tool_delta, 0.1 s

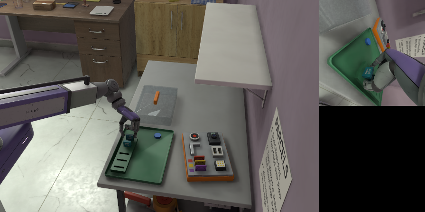R -128 955 1074, -10 87 -49, 98 0 -20, 23, tips 15 14 122, 15 69 123, 6 36 87, -8 31 78, -18 32 70. Base. Camera 997, 0 59 80, 100 0 0

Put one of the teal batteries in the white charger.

R500500500500500500497t500500500i500493499m500499500r500500499l501500500 B500500500
